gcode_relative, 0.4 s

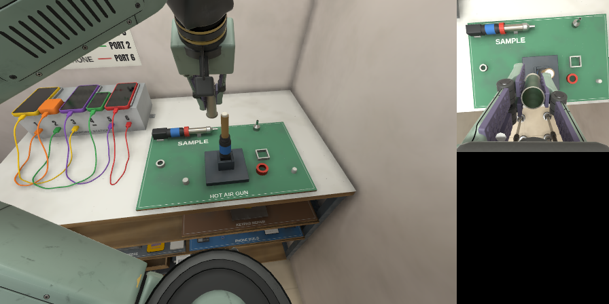R 584 -15 1088, 42 -3 -91, -7 -100 0, 21. Camera 234 -10 1300, 67 -8 -74, -12 -99 0

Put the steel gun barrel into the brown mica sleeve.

G91 G1 X6.0 Y-24.2 Z10.9 A-0.2 B-0.8 C-1.8 S12.1
